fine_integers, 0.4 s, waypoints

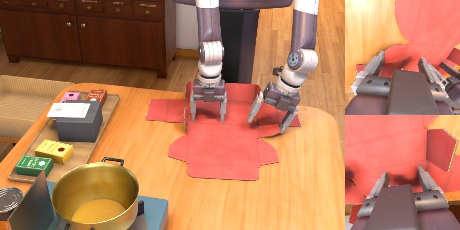R 494 -50 15, 0 0 -100, 4 -100 0, 80. L 540 130 35, 2 -33 -94, 4 -94 33, 94. Base. Camera 1646 -14 789, -82 -11 -56, -13 99 -1
49445,-5028,1500,-31406,-691,4,8046,53963,13012,3512,28060,621,223,9400,0,0,0

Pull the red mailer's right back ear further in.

49328,-5069,797,-31390,-723,6,8047,54105,11209,7259,27076,603,296,8500,0,-21,-7
